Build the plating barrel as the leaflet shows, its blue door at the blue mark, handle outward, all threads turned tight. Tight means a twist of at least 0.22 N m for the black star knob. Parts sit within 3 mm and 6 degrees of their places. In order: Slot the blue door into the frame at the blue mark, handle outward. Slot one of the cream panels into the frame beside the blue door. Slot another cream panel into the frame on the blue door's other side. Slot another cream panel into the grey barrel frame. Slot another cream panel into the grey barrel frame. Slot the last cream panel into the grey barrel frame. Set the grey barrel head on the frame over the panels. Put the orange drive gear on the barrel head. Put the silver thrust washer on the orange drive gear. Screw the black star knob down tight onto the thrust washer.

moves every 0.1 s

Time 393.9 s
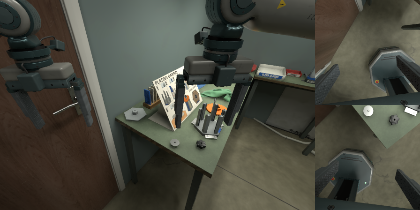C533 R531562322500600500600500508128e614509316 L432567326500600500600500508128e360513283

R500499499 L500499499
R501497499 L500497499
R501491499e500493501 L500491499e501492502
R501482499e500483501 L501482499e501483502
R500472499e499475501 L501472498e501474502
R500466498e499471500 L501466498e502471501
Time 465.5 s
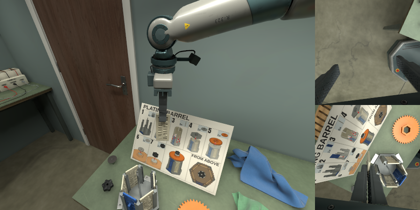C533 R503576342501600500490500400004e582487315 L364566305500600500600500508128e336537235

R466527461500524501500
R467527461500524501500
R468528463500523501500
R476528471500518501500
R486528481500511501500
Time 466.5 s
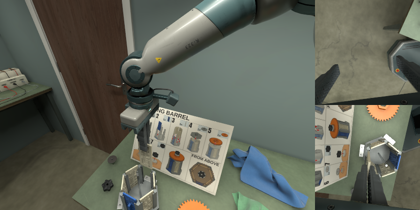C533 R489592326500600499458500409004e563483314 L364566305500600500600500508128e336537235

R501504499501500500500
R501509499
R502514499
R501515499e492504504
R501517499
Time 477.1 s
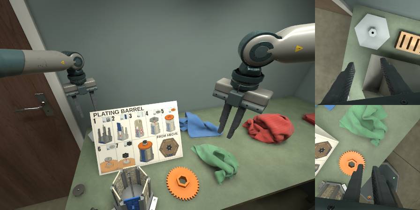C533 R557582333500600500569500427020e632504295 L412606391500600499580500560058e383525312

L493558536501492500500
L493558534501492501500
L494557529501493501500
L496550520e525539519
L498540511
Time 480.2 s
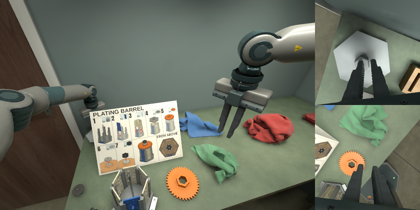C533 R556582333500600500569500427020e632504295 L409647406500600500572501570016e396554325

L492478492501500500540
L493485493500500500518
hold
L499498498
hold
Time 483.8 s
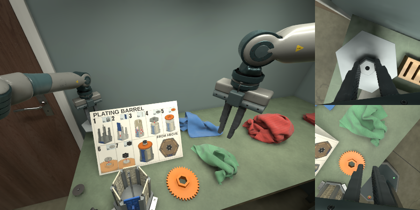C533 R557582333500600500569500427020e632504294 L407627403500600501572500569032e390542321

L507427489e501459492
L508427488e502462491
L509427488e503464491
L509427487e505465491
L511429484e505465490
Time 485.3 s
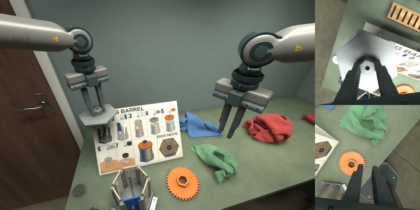C533 R557582333500600500569500427020e632504295 L439581362499600501572500569032e383502299

L544510441e507487495
L544514442e511487498
L544515442e515487501
L544516442e519487503
L544516441e524487505
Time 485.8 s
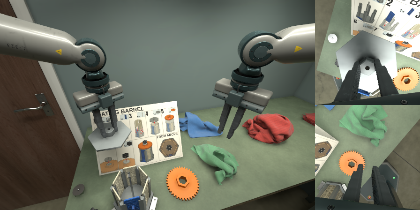C533 R557583333500600500569500427020e632504295 L459587336499600501572500569032e387495297

L543517442e528486506
L543518442e533486509
L540519446e537487510
L531522458
L520524472
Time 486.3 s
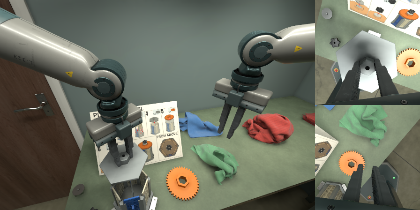C533 R556582333500600500569500427020e631504295 L474595316499600501572500569032e400488299

L510519486
hold
hold
hold
hold
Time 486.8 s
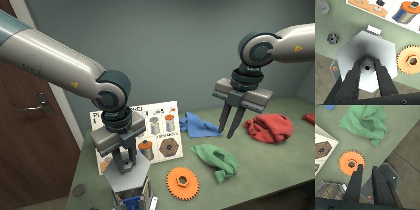C533 R556582333500600500569500427020e632504295 L476599314500600500572500569032e403490302

hold
L499504498
L499508499
L499511498
L499510499
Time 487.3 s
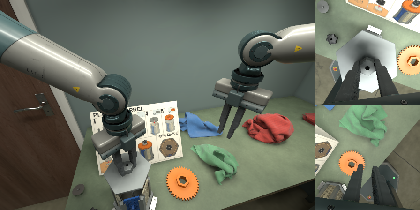C533 R556582333500600500569500427020e632504295 L476602314500600500572500569032e404491303

L500507499
hold
hold
L499499499
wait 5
L498499499
hold
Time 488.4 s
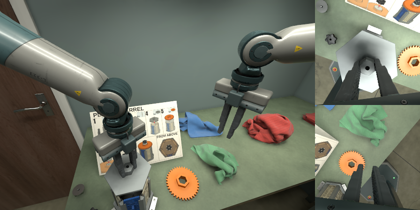C533 R556582333500600500569500427020e632504295 L476604314500600500572500569032e404492304

hold
hold
hold
L500509498
L500519498e509508510
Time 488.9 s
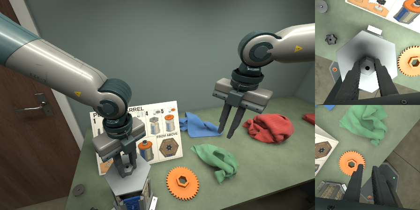C533 R556582333500600500569500427020e632504295 L476605314500600500572500569032e404492304

L499530498e513512515
L499532499
L499528499
L500521499
L499512498
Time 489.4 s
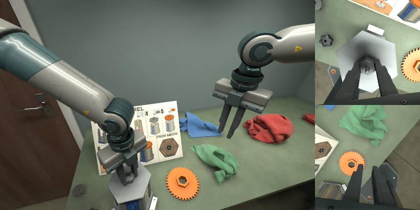C533 R556583333500600500569500427020e632504295 L476616314500600500572500569032e409497310

hold
hold
hold
R495507499500500500540 L499502499500500500526
R489516498500500500540 L499500499
R481531497500500500540 L499491499
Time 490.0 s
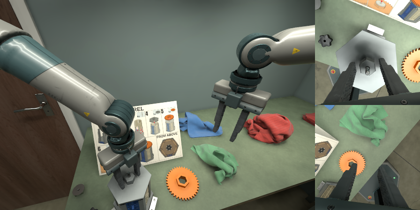C533 R555585333500600500569500427059e631504296 L476618314500600500572500569058e409498311

R474542497500500500517e478505529 L496478500
R469550497e472507535 L487463501
R467553496e467509538 L475455502
R466555496e464515541 L458460505
R466556496e463518541 L444472506
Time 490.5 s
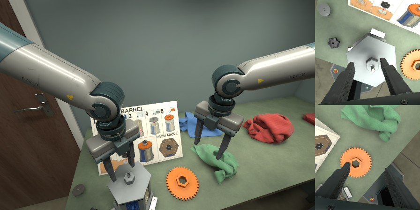C533 R544604332500600500569500427076e620507310 L469604315500600501572500569058e398493302

R466556496e465529543 L434485507
R467556497e467539543 L431492507e430525464
R469555497500501500500 L430495506e430534464
R472554497 L430495505e430544463
R480546497 L429496503e434547460
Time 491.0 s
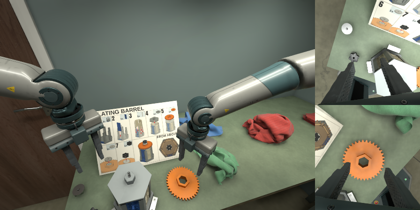C533 R531628331501600499568499427076e605519326 L442600318501600500572499569058e369502286

R487536497 L429496501
R495521498501500501500 L429496498e448545453
L430496496e453546451
L430495494
L430496492
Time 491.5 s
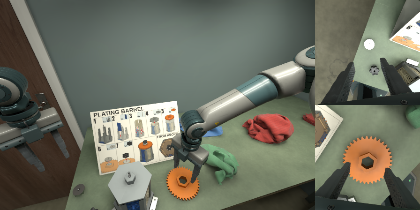C533 R528637331500600500568500427076e601526331 L414599317501600500572499569058e346522265

L430495490
L431496487
L432495484
L433495482
L434495480
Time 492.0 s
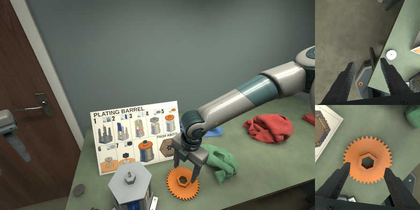C533 R528637331500600500568500427076e601526331 L388598313501600500572499569058e336540243

L436495480
L440496479
L443495480
L446495479
L448495479
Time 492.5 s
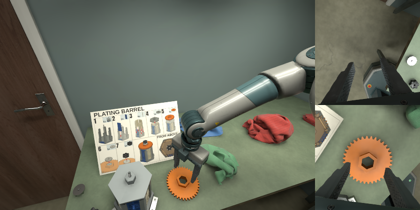C533 R528637331500600500568500427076e601526331 L363596305501600500572499569058e333555227

L455496481
L463496485
L477497491
L489497495
hold
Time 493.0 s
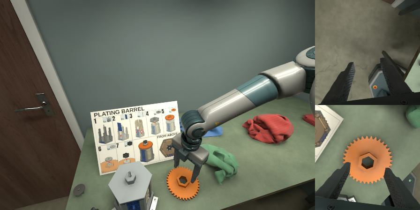C533 R528637331500600500568500427076e601526331 L347596299501600500572499569058e334561221

hold
hold
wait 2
L502498500
L503498500
hold
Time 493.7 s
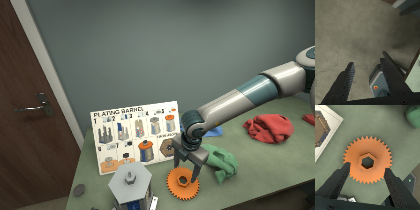C533 R528637331500600500568500427076e601526331 L347595299500600500572500569058e333561221

hold
hold
hold
R502509499500500500490
R502518499e503524506
R502529499e503538509
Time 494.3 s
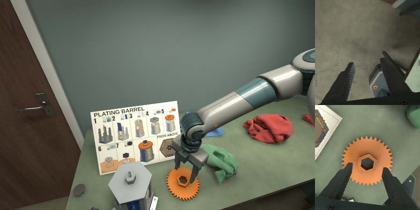C533 R529641331500600500568500427066e601528332 L347595299500600500572500569058e334560221

R501534500e504541509
R501534500e500534508
R501529499e495525507
R501520499
R501512498
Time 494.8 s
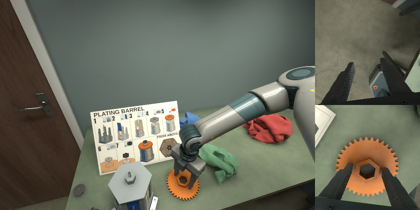C533 R529652331500600500568500427066e601541335 L347595299500600500572500569058e333560221

R501505499
hold
hold
R501499499500499500460
R501499499500499500460
